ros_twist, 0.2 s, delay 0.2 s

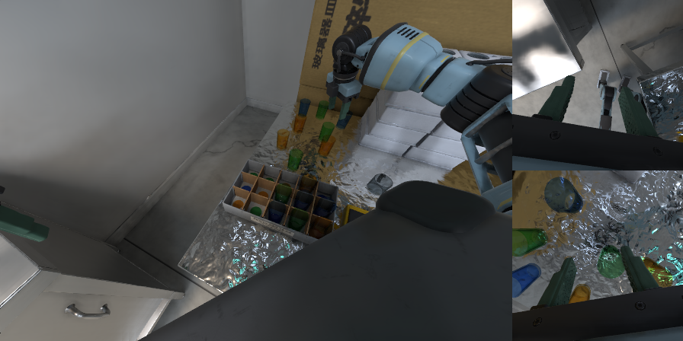R 575 -539 124, -2 -22 -98, -99 14 -1, 57. L 419 257 222, -1 1 -100, 2 -100 -1, 57. Base. Head -26 52. Camera 203 -33 477, 56 -27 -79, -43 -90 0

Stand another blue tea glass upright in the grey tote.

right_twist: {linear: {x: 0.038, y: -0.151, z: -0.043}, angular: {x: -0.08, y: 0.03, z: -0.08}}
right_gripper: {position: 0.057}
left_twist: {linear: {x: 0.000, y: 0.000, z: 0.000}, angular: {x: 0.00, y: 0.00, z: 0.00}}
left_gripper: {position: 0.057}
cmd_vel: {linear: {x: 0.000, y: 0.000}, angular: {z: 0.00}}
head: {pan: 0.00, tilt: 0.00}
